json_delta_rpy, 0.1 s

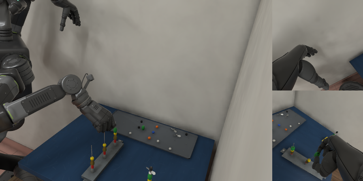R 261 -540 162, 14 10 -99, 59 -80 0, 3, tips 18 33 106, 19 58 108, 7 45 65, -10 42 58, -22 41 53. L 297 -96 469, 1 10 -99, -85 -52 -6, 96, tips 15 12 123, 21 -106 124, 4 -106 125, -13 -107 122, -28 -104 102. Base. Camera -31 -1172 693, 50 74 -45, 84 -54 6

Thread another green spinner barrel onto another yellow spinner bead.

{"right": {"grip": 0.01}, "left": {"position": {"x": 0.3, "y": -0.2, "z": -0.1}}}
